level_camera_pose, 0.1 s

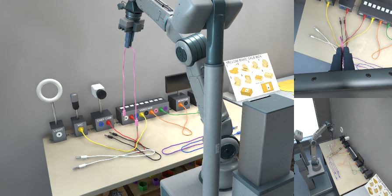R -96 179 1174, -26 94 22, 66 0 76, 3. Base. Camera 703, -2 35 94, 100 6 0
R476545543474594522566500576003 B500500500

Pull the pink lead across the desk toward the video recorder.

R476545543474594522566500576000
